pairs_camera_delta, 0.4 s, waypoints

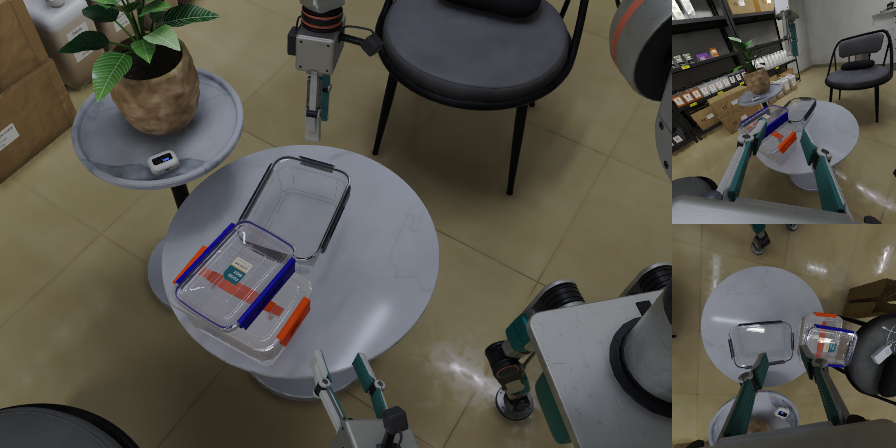R -32 -179 1128, -6 73 68, -20 66 -72, 55. L 7 207 948, -29 -58 76, 88 14 45, 59. Camera 1214, 0 -59 -81

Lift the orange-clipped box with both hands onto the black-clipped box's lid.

R: position x=-118 y=+20 z=-10 rotation rx=-5.0 ry=+5.1 rz=+9.9 | L: position x=-43 y=+18 z=+48 rotation rx=-4.4 ry=+1.0 rz=+3.5 grip=+1
